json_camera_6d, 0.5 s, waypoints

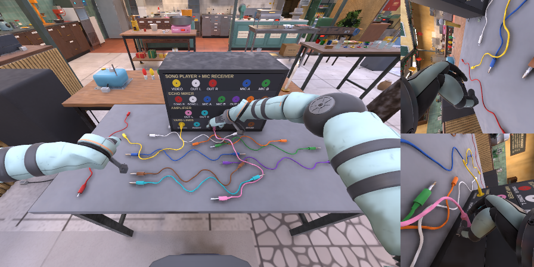R 69 -26 694, -5 33 94, -100 -3 -4, 4, tips 15 27 91, 15 48 92, 5 38 53. L -334 74 502, -53 55 64, -3 74 -67, 14, tips 14 -21 90, 14 -58 91, 5 -36 63. Base. Head 0 35. Camera 525, 0 -71 -71
{"right": {"position": [0.069, -0.026, 0.694], "rotation": [-0.019, 0.945, -0.327, -0.999, -0.034, -0.040], "gripper": 0.004, "thumb": [0.015, 0.027, 0.091], "index": [0.015, 0.048, 0.092], "middle": [0.005, 0.038, 0.053]}, "left": {"position": [-0.334, 0.074, 0.502], "rotation": [0.846, 0.377, 0.377, -0.034, 0.744, -0.667], "gripper": 0.014, "thumb": [0.014, -0.021, 0.090], "index": [0.014, -0.058, 0.091], "middle": [0.005, -0.036, 0.063]}, "base": [0.000, 0.000, 0.000], "head": [0.000, 0.609]}

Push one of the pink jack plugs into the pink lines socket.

{"right": {"position": [0.070, -0.035, 0.703], "rotation": [-0.020, 0.945, -0.326, -0.999, -0.035, -0.039], "gripper": 0.000, "thumb": [0.018, 0.050, 0.076], "index": [0.020, 0.027, 0.074], "middle": [0.005, 0.038, 0.053]}, "left": {"position": [-0.334, 0.074, 0.502], "rotation": [0.845, 0.378, 0.378, -0.034, 0.744, -0.668], "gripper": 0.013, "thumb": [0.014, -0.022, 0.090], "index": [0.014, -0.058, 0.092], "middle": [0.005, -0.036, 0.062]}, "base": [0.000, 0.000, 0.000], "head": [-0.002, 0.608]}
